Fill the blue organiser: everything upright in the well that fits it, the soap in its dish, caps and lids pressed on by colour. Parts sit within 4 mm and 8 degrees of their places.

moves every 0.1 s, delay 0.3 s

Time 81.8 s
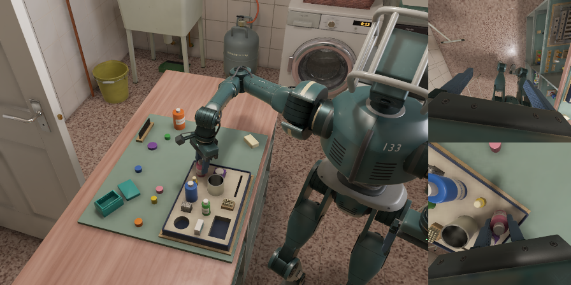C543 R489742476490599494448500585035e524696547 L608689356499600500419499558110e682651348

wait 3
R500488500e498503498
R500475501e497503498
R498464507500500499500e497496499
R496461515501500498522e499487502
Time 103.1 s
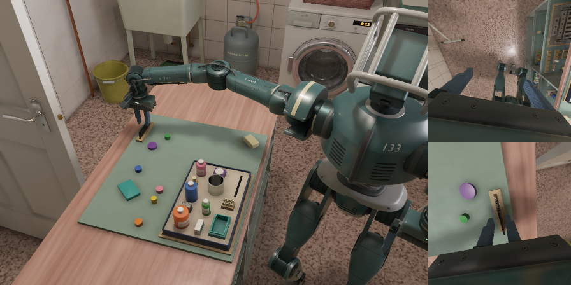C543 R430741538501600501404501528024e504680530 L608689356499600500419499558110e682651348

R500514500500500500476
R500508500
R500503500
R500501500
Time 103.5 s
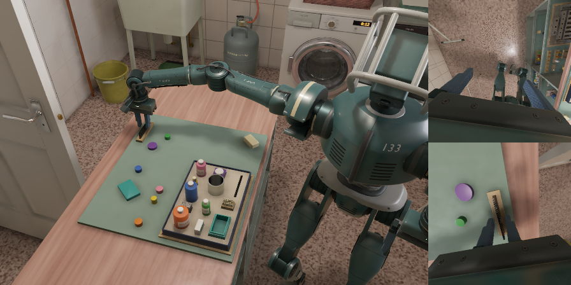C543 R430747538501600501404500528022e503681528 L608689356499600500419499558110e682651348

hold
hold
hold
hold
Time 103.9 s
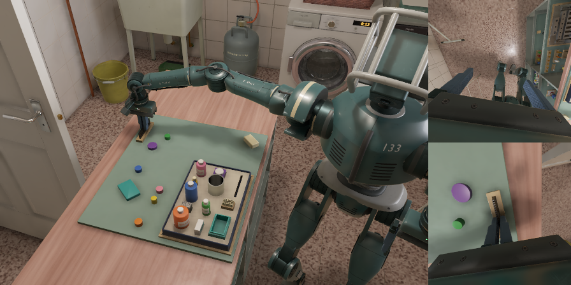C543 R430748538501600501404500528004e503681528 L608689356499600500419499558110e682651348

R500495500
R500488500
R500482500
R500480500
R500483500
R501488500
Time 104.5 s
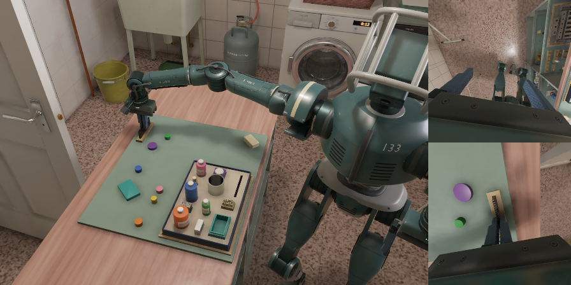C543 R430745538501600501404500528004e504681529 L608689356499600500419499558110e682652348

R501494500
hold
hold
B500500499
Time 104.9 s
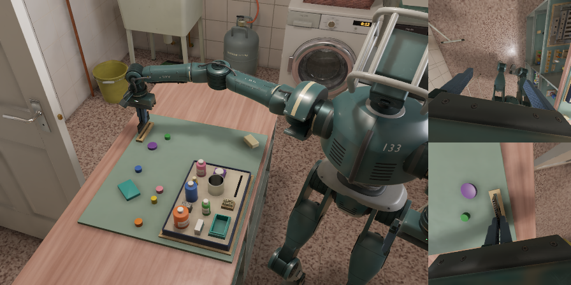C543 R430738538501600501404500528004e504680530 L608689356499600500419499558110e682651348

B500500494
B500500483
B500500470
B500500458
B500500448
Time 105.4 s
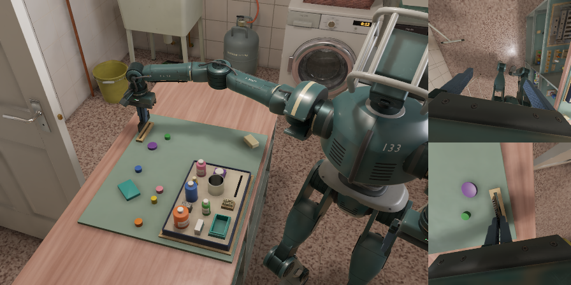C543 R431738540501600501404500529004e506680532 L607689356499600500420499559110e679652347

B500500439
B500500433
B500500428
B500500424
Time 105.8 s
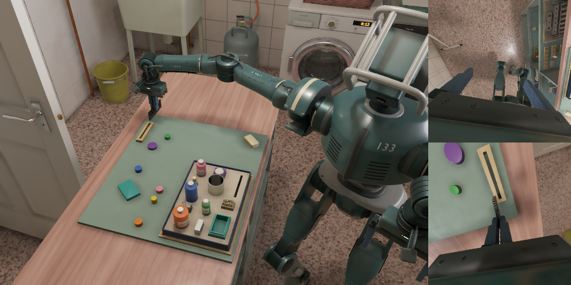C543 R444738565501600501409500542004e518680549 L593689359499600500428499570110e661651339

B500500422
B500500423
B500500428
B500500432
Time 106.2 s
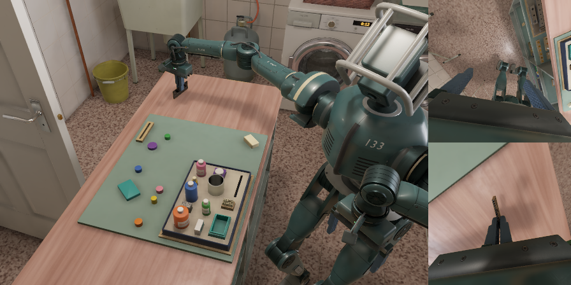C543 R471738601501600500421501561004e541680569 L571689367499600500445499584110e633651333

B500500438
B500500447
B500500458
B500500469
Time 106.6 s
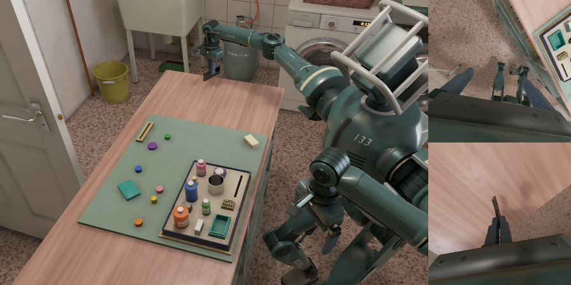C543 R509738633501600500437501578004e565680584 L551689382499600501467499594110e606651333

B500500481
hold
hold
hold
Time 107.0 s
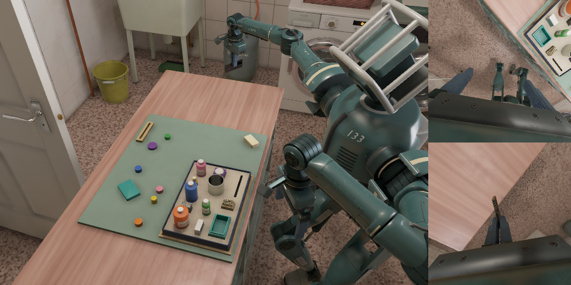C543 R526738643501600500445500583004e578680588 L544689389499600501476499597110e594651335

hold
hold
R500490495
R499480488
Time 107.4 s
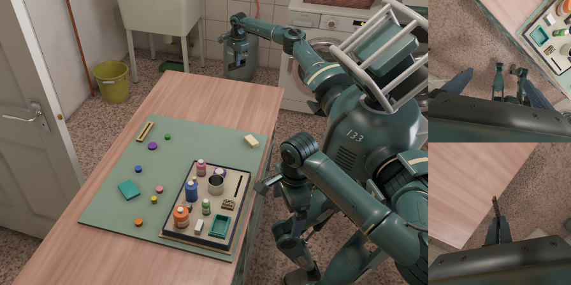C543 R527738643501600500445501584004e578680588 L543689389499600501476499597110e594651335

R499479474500498500500
R499484460500497500500
R499490450500496500500
R498495445499495500500
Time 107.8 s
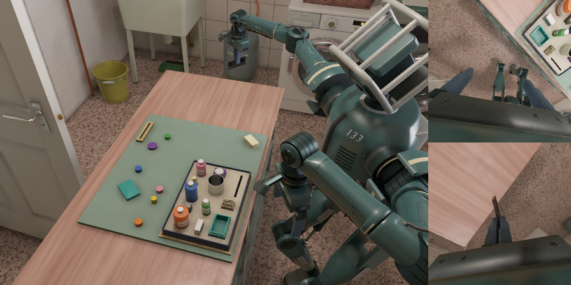C543 R526732637501600500444500583004e584678589 L543689389499600501476499597110e594651335

R498500443499493500500e521498500
R498502443499493500500e515502500
R498503444499494500500
R497503444499494500500
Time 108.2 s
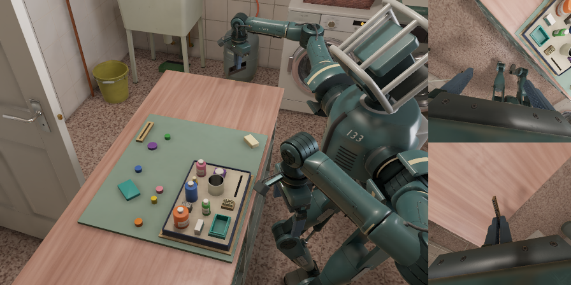C543 R526730611501600501437500578004e596675590 L543689389499600501476499597110e594652335

R497503444499493500500
R498503443499493500500
R498503444499493500500
R497503444499494500500e487505501
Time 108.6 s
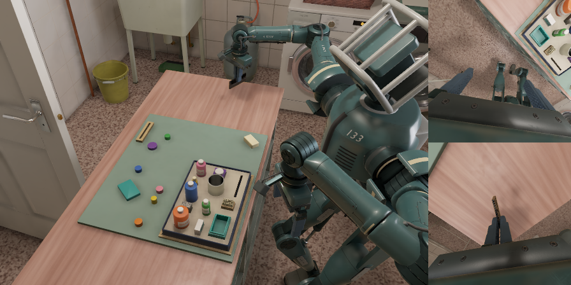C543 R525731591500600501431500572004e600675590 L543689389499600501476499597110e594651335

R497503444499494499500
R497502445499493500500
R498503445500493500500
R498503444500494500500
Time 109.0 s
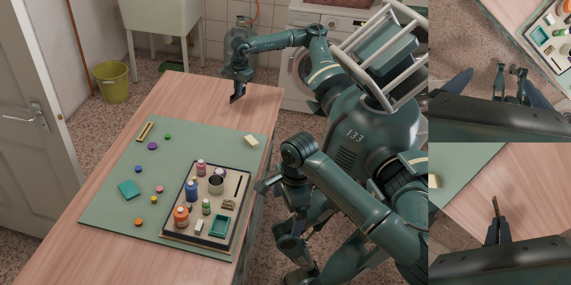C543 R524732566501600500424500565004e595676590 L543689389499600501476499597110e594651335

R498503445499494500500
R497502445499494500500
R497502444499493500500
R498502444500493500500
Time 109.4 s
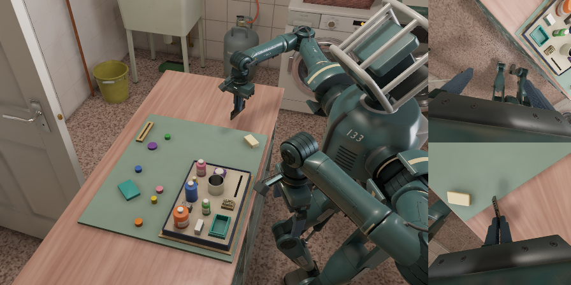C543 R523733539500600500417500556004e582678589 L543689389499600501476499597110e594651335

R498502445500494500500
R498503445499494500500e449511474
R498503444499493500500e450509470
R497502445500493500500e450508463
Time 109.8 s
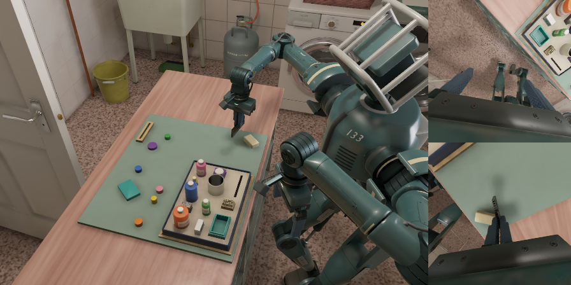C543 R523734518500600501413500549004e561684582 L543689389499600501476499597110e594651335

R497502445500494500500
R498503444499494500500
R498503445499494500500
R498503446500494500500
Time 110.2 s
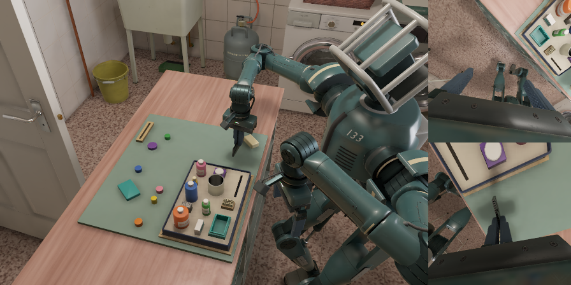C543 R522735494501600501409500540004e539688566 L543689389499600501476499597110e594652335

R498504449500494500500
R499506455499494500500
R499509468499496500500
R499510481
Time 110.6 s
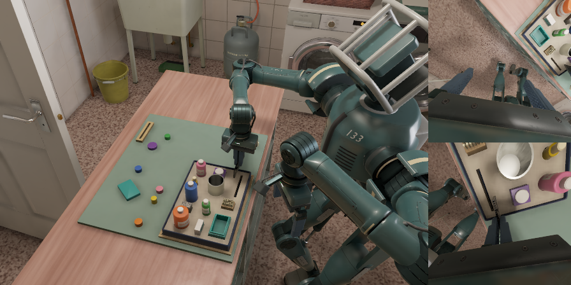C543 R521737471501600501405501532004e525691545 L543689389499600501476499597110e594652335

R500507492
hold
R500500500
R500500500500499500500
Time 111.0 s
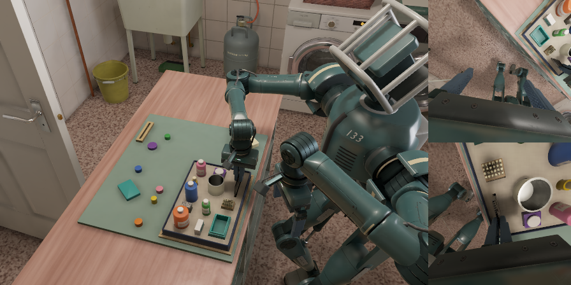C543 R521740461501600500404501529004e521693536 L543689389499600501476499597110e594652335

hold
hold
hold
R500501500
R499502500
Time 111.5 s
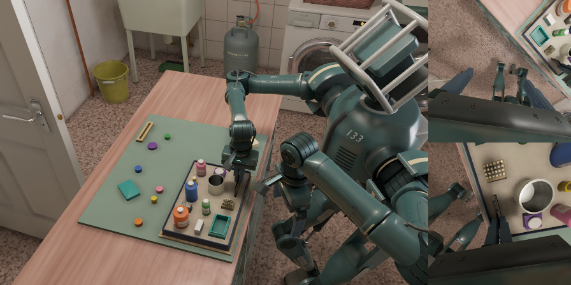C543 R521741461501600500404501528004e521693536 L543689389499600501476499597110e594652335

R499504500
R500506500
R500506500
R500506500
R500506500
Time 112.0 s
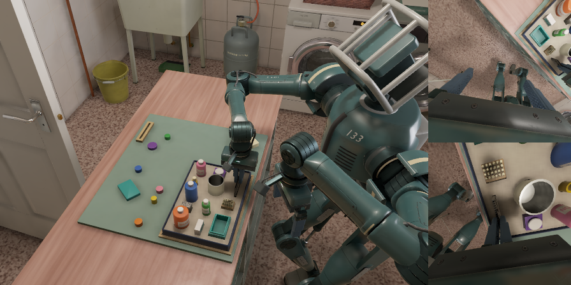C543 R521743461501600500404501528004e522694536 L543689389499600501476499597110e594652335

R500506500
R500505500
R500505500
R500506500
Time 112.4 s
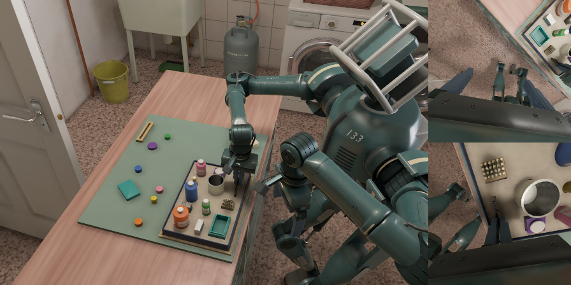C543 R521745461501600500404501528004e522695536 L543689389499600501476499597110e594652335

R500506500
hold
R500501500
hold
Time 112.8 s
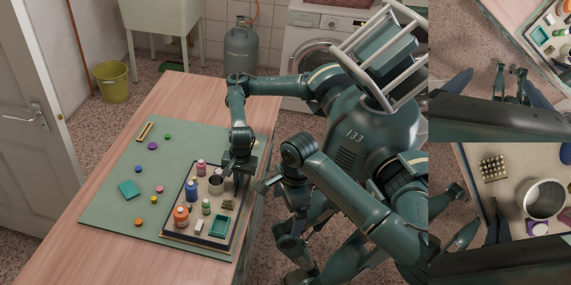C543 R521747461501600500404501528004e522696536 L543689389499600501476499597110e594652335

hold
R500500500500500500511
hold
hold
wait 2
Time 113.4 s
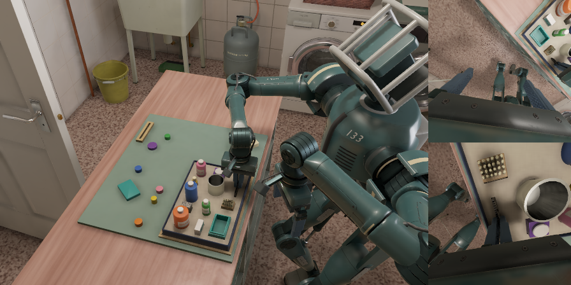C543 R521748461501600500404501528013e522696536 L543689389499600501476499597110e594652335

hold
R502492505500499500500
R503484512499497501536
R506484525498491501500
R510489537498486500500
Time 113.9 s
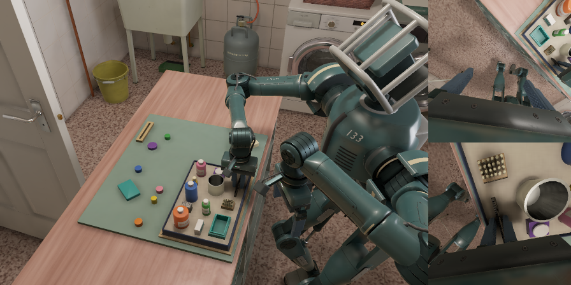C543 R521746462501600500404501527015e522696537 L543689389499600501476499597110e594652335

R511494543498483500500
R511497545498482500500
R511500544498482500500
R511501544498483500500
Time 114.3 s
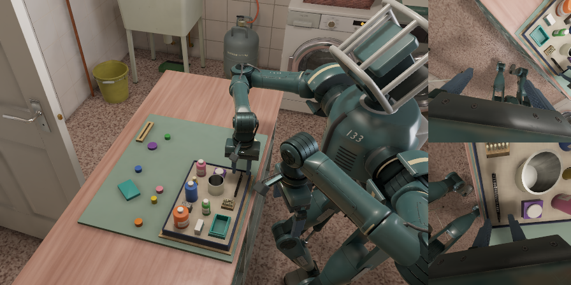C543 R524741476500600497400500509045e529693552 L543689389499600501476499597110e594652335

R512501544498483499500
R512502545498482499500
R512502545498482499500
R512503544498482499500
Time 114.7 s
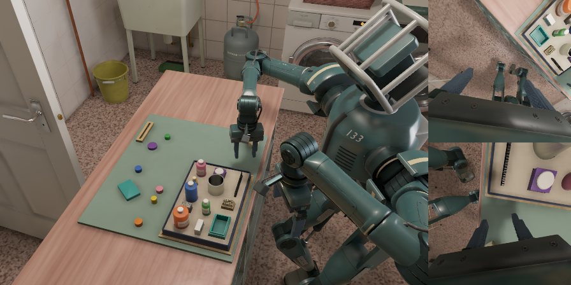C543 R530741498502600493402501480051e545690572 L543689389499600501476499597110e594652335

R511504540498483499500
R509506536498485499500
R506508526499490499500
R504510515500494499500
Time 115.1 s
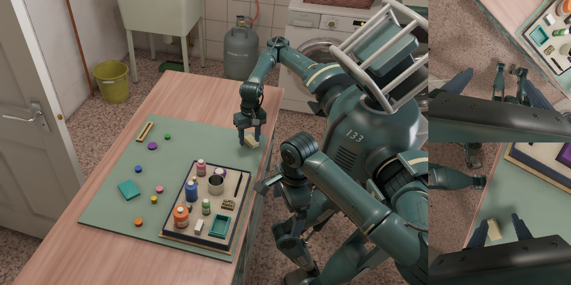C543 R534742514505599490409501458051e567683585 L543689389499600501476499597110e594652335

R501506506
R500502502
hold
hold
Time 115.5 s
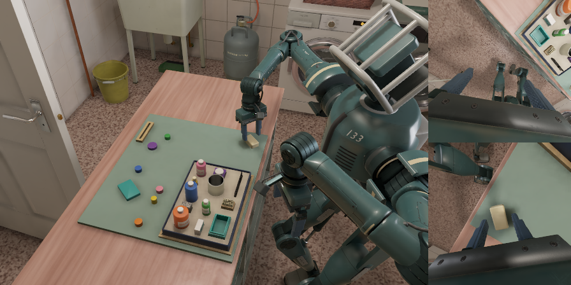C543 R536745521508599490414501449051e575681588 L543689389499600501476499597110e594652335

R500505500
R500510500
R500511500
R500509500500500501477
R500505500
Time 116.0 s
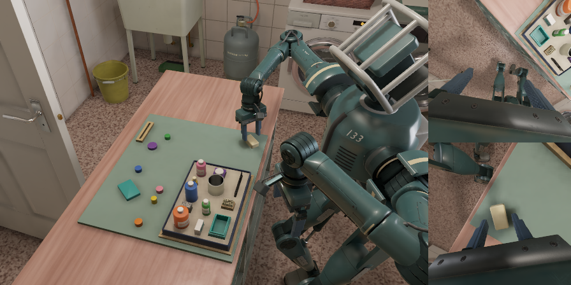C543 R536747522508599490414501449051e575681588 L543689389499600501476499597110e594652335

R500502500500500500500
hold
hold
hold
